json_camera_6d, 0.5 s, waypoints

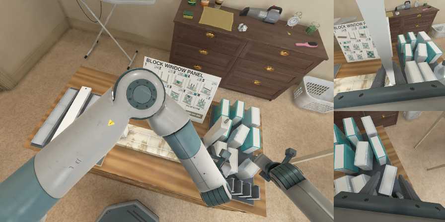R 430 246 743, 23 16 96, 71 65 -28, 66. L 165 135 685, 12 -34 93, 96 26 -3, 24. Base. Camera 878, 10 -48 -87
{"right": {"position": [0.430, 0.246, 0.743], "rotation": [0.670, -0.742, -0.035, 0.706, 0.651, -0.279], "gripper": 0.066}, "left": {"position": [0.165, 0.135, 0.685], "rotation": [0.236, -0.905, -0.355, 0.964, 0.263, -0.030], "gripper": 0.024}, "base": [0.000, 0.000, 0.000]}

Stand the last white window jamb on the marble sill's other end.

{"right": {"position": [0.428, 0.254, 0.755], "rotation": [0.734, -0.675, -0.073, 0.622, 0.712, -0.325], "gripper": 0.066}, "left": {"position": [0.162, 0.147, 0.707], "rotation": [0.236, -0.904, -0.358, 0.964, 0.263, -0.029], "gripper": 0.000}, "base": [0.000, 0.000, 0.000]}
